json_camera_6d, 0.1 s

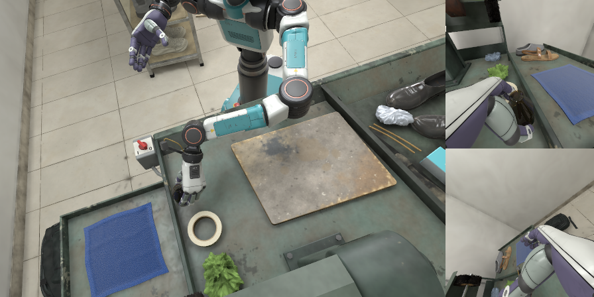R -205 -263 742, 28 87 -40, -85 41 32, 93, tips 15 -10 122, 21 103 119, 4 105 123, -13 105 119, -28 101 98. L -138 151 885, -40 58 71, -34 -81 47, 48, tips 15 -14 122, 21 -77 123, 4 -77 124, -12 -71 119, -28 -73 108. Camera 904, -11 -47 -87
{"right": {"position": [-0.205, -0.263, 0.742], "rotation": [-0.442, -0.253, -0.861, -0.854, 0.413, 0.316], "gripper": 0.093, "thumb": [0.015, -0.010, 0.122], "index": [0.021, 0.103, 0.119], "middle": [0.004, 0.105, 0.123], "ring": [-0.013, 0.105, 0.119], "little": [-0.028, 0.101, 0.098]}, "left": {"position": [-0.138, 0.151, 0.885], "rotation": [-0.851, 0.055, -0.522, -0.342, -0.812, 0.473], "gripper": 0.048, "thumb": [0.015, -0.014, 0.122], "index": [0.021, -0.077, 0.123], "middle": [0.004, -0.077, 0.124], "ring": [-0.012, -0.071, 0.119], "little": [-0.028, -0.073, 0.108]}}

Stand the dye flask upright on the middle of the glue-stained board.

{"right": {"position": [-0.205, -0.263, 0.742], "rotation": [-0.441, -0.253, -0.861, -0.854, 0.414, 0.316], "gripper": 0.093, "thumb": [0.015, -0.010, 0.122], "index": [0.021, 0.103, 0.119], "middle": [0.004, 0.105, 0.123], "ring": [-0.013, 0.105, 0.119], "little": [-0.028, 0.101, 0.098]}, "left": {"position": [-0.129, 0.134, 0.860], "rotation": [-0.851, 0.054, -0.522, -0.341, -0.813, 0.472], "gripper": 0.034, "thumb": [0.015, -0.020, 0.121], "index": [0.021, -0.077, 0.123], "middle": [0.004, -0.071, 0.123], "ring": [-0.012, -0.071, 0.119], "little": [-0.028, -0.073, 0.108]}}
